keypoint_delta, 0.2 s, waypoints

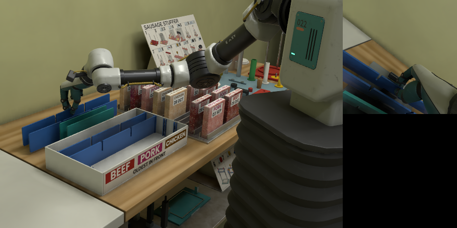R -300 561 1321, -7 100 5, -82 -9 57, 0, tips 15 39 124, 24 52 125, 7 53 125, -9 40 59, -21 39 54. Base. Camera 638, 2 39 92, 100 -6 0

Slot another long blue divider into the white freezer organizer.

R501466500500500500500500500t503522491i497488495m498490494r499500499l500500499
